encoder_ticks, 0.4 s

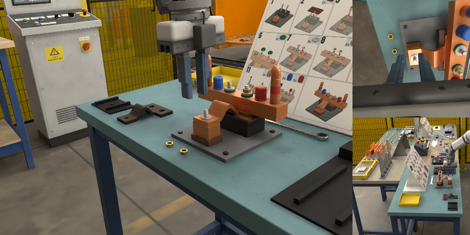R joints 35 33 94 0 53 46, 525 -330 954, 1 -1 -100, 99 15 1, 24. Torso joints 480. Base. Camera 253 -817 1120, 40 84 -36, 89 -45 -6
2450,2418,3116,2045,2649,2576,24,480,0,0,2048

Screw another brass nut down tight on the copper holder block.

2468,2398,3218,2044,2569,1977,24,480,0,0,2048
